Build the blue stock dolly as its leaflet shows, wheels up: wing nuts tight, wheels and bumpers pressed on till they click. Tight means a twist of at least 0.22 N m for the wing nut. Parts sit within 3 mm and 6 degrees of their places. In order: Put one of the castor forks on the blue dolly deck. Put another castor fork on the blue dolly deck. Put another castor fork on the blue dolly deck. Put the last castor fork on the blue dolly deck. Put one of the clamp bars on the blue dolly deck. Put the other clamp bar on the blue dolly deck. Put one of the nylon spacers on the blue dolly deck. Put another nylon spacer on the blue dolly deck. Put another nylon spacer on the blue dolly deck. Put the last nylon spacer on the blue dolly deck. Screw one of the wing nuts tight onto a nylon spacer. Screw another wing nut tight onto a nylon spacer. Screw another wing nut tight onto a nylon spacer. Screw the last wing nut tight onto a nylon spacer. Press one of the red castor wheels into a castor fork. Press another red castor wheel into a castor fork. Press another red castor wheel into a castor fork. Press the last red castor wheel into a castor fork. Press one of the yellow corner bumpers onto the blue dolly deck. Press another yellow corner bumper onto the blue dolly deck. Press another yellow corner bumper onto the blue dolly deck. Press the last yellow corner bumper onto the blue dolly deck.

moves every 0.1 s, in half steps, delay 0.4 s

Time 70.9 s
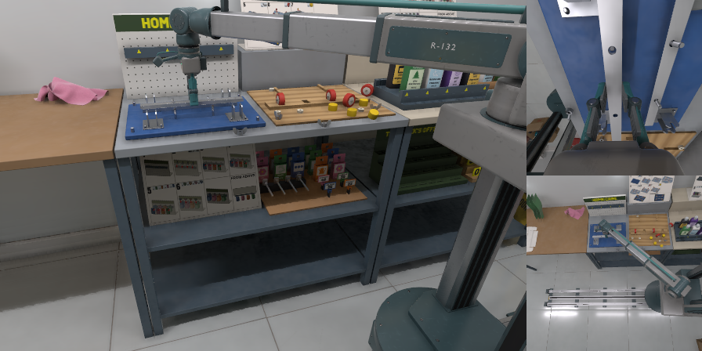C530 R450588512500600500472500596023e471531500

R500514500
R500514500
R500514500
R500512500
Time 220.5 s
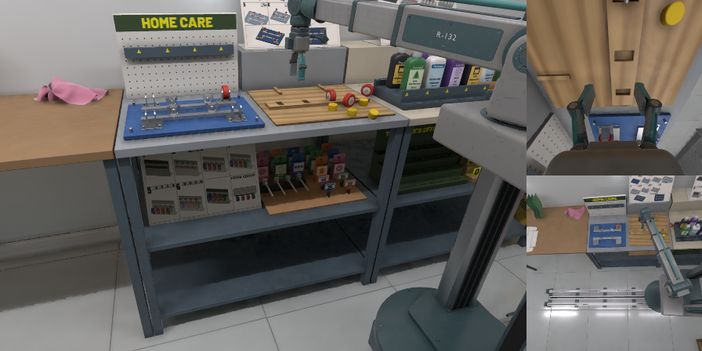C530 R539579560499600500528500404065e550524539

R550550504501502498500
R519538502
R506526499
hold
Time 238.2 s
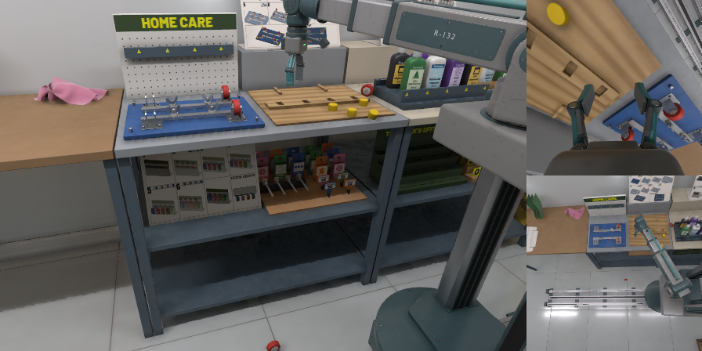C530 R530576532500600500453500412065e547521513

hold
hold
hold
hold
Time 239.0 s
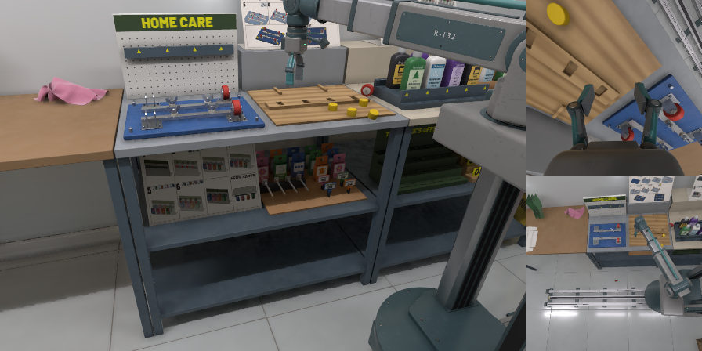C530 R530576532500600500453500412065e547521513

hold
hold
hold
hold
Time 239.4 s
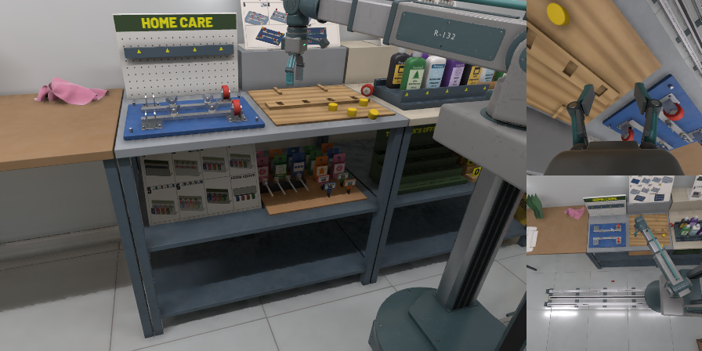C530 R530576532500600500453500412065e547521513

hold
hold
hold
hold
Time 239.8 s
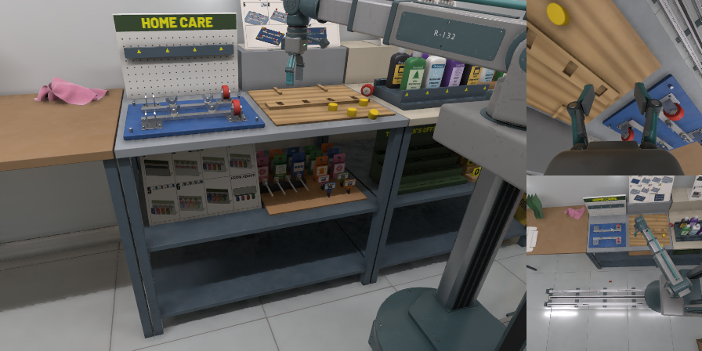C530 R530576532500600500453500412065e547521513

hold
hold
hold
hold
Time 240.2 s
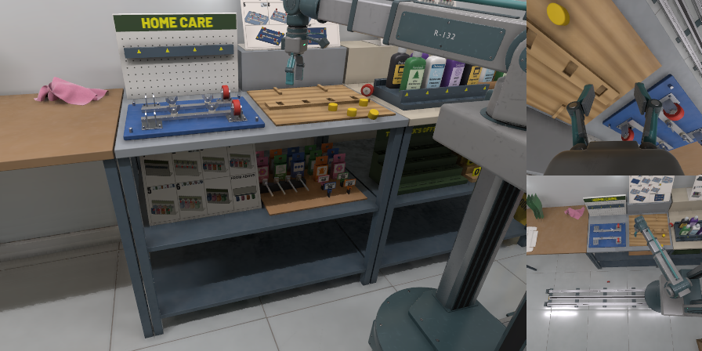C530 R530576532500600500453500412065e547521513

hold
hold
hold
R500472500500488500505
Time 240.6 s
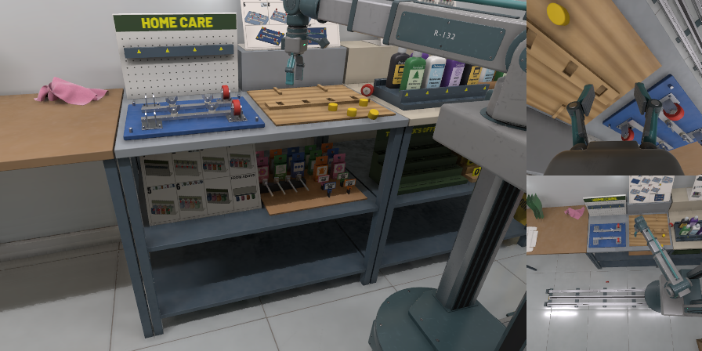C530 R530576532500600500453500412065e547521513

R498442496500474500500
R488404473500450500500
R475386442500428500500
R455400401500412500500
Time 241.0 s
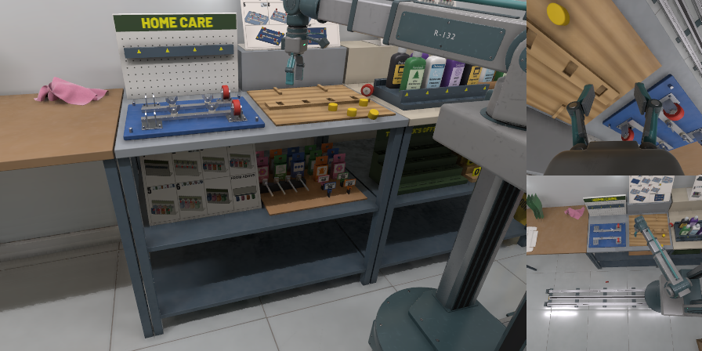C530 R530576532500600500453500412065e547521513

R441430367500404500500
R432464347498402499500
R429486338498402499500
R426496335498402499500
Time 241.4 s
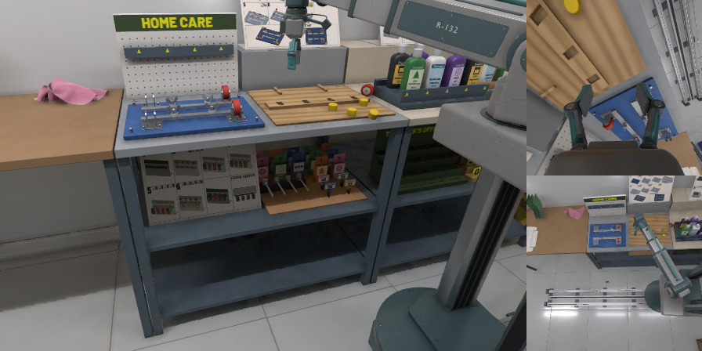C530 R528561526500600500481501402070e545511510

R426500335497402500500
R426500335497402500500
R426502335497402500500
R427502334499402502500
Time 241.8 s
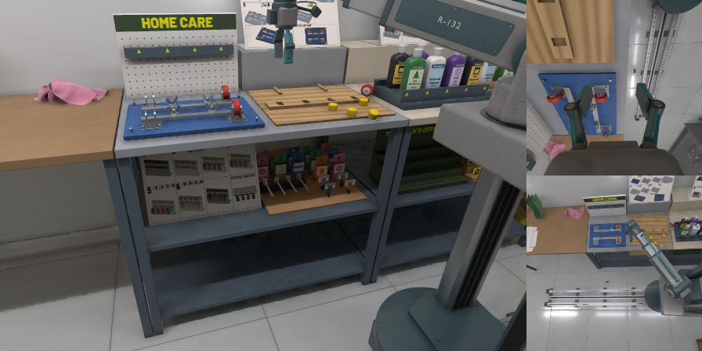C530 R517554502501600501536500407070e537503490

R427502334499402502500
R426502335499404502500
R428502336497404500500
R430508343498410499500
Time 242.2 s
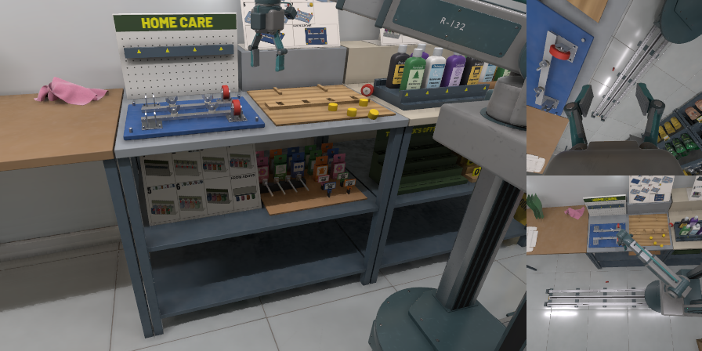C530 R505554474501600501581500441070e528503467

R438516359498420499500
R454526397497442500500
R471534437497464500500
R485530470499482502500
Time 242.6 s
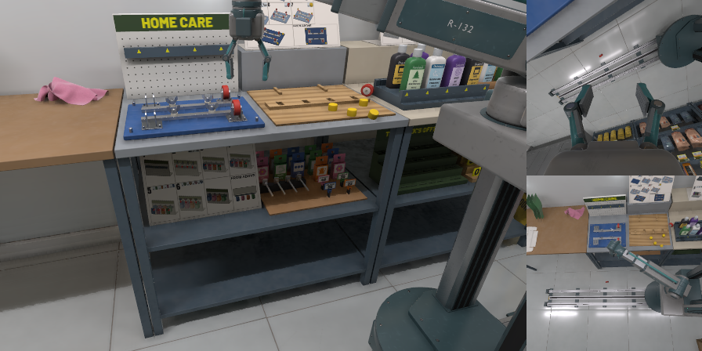C530 R493555447500600501600500492070e518503444

R493520487
R498510496
hold
hold
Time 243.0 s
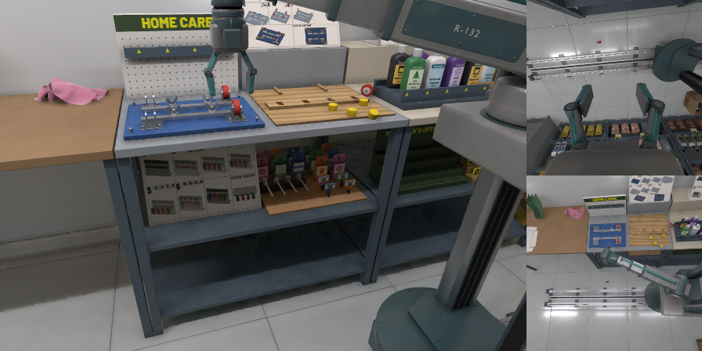C530 R486559430501600501597499525070e510506428

hold
B501500500
B508500500
B522501500
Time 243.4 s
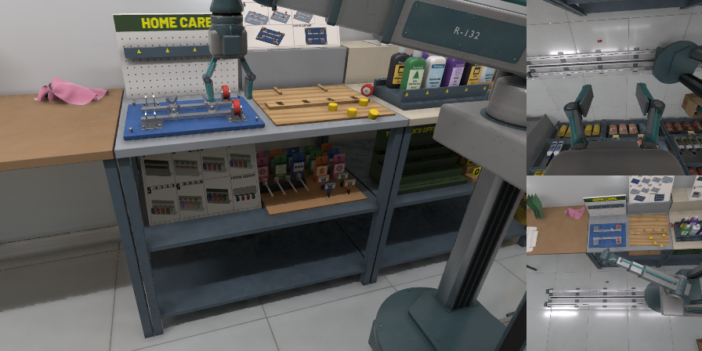C530 R485561429500600500596500527070e510508426

B537502500
B549502500
B556502500
B557502500
B552502500
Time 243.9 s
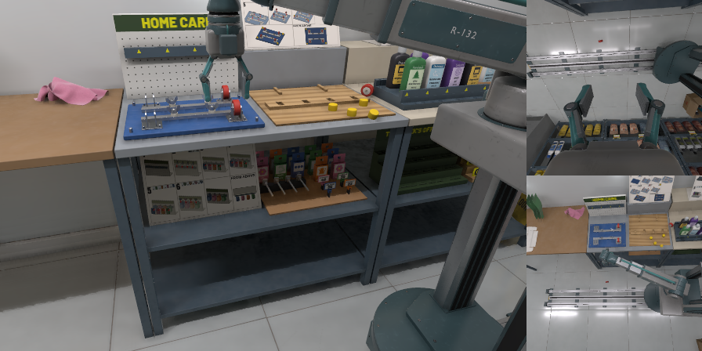C530 R482560429500600500596500527070e506509425

B543501500
B530501500
B514501500
hold
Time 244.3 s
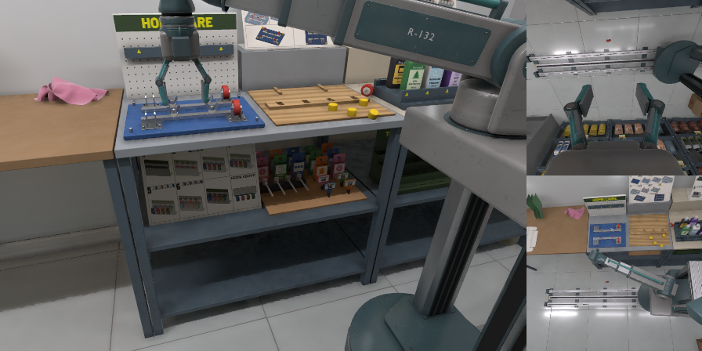C530 R459561422500600500596500527070e484509419

hold
hold
hold
hold
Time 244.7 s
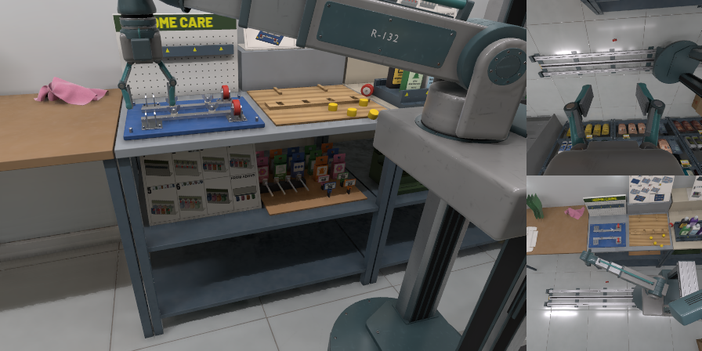C530 R445561418500600501596499527070e470509415

hold
hold
hold
R500504500
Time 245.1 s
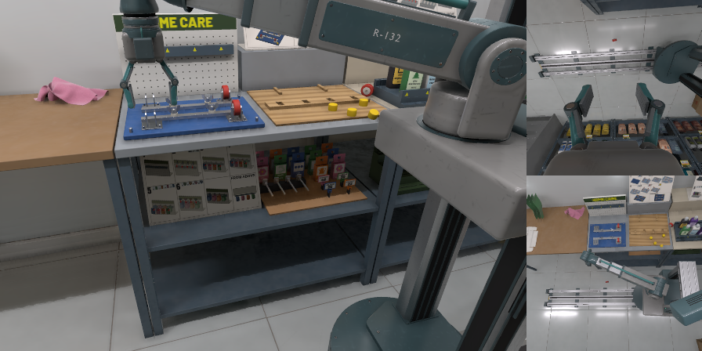C530 R447561418500600500596500527070e471509415

R500512500e500512500
R500520500e500520500
R500528500e500530500
R500536500e500536500
R500544500e500544500
R500552500e500552500
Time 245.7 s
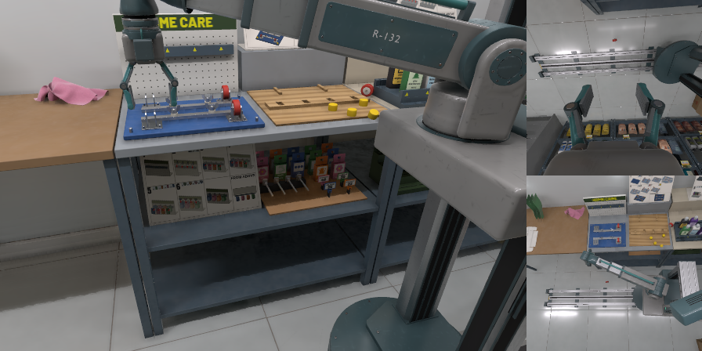C530 R446562418500600500596500527070e471509415

R500562500e501560498
R500568500e500566500
R500560500e500560500
R500556500e500556500
